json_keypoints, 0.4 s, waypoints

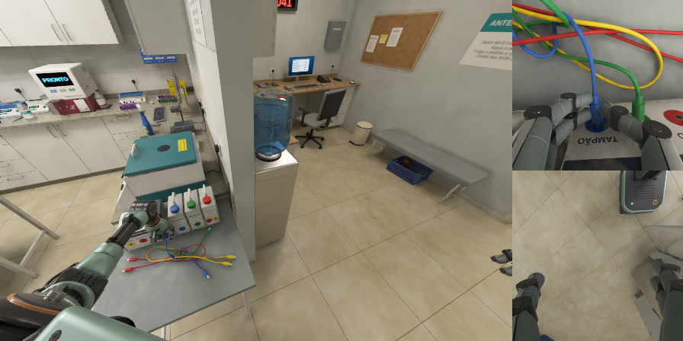R 393 -490 1301, 0 0 -100, 0 100 0, 126, tips 0 -75 146, 12 74 147, -12 74 147. L 429 555 878, 4 2 -100, -47 88 -1, 6, tips 0 10 142, 12 -13 145, -12 -13 147. Base. Head 15 40. Camera 132 20 1655, 74 20 -64, 26 -97 0
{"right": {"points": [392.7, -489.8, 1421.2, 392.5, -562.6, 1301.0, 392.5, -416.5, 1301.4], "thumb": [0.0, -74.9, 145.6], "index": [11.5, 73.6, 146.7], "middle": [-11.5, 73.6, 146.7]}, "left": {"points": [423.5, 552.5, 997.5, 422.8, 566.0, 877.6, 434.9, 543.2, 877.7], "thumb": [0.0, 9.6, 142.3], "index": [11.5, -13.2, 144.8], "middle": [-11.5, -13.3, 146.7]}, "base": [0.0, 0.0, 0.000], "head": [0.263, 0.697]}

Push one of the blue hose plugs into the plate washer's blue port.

{"right": {"points": [393.2, -489.2, 1421.2, 393.1, -562.1, 1301.1, 393.1, -416.0, 1301.3]}, "left": {"points": [437.1, 562.5, 999.6, 439.1, 574.4, 879.7, 448.5, 556.7, 879.8], "thumb": [0.0, -22.0, 120.2], "index": [11.5, 12.1, 131.6], "middle": [-11.5, 17.7, 129.5]}, "base": [-0.1, -0.1, 0.000]}
